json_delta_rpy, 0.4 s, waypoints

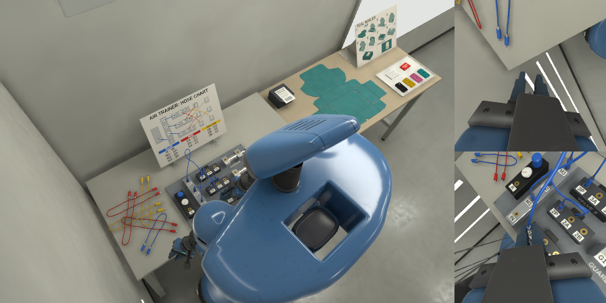R 313 -30 115, 33 53 -78, 80 -60 -7, 11. L 240 321 91, 23 47 -85, -72 -50 -47, 22. Base. Camera -169 430 1586, 38 -37 -85, -65 -76 4

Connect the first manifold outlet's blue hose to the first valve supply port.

{"right": {"position": {"x": 0.4, "y": -1.5, "z": -29.5}, "rotation": {"roll": -3.2, "pitch": -2.6, "yaw": 1.8}, "grip": 0.00}, "left": {"position": {"x": 0.1, "y": 0.1, "z": 0.1}}}
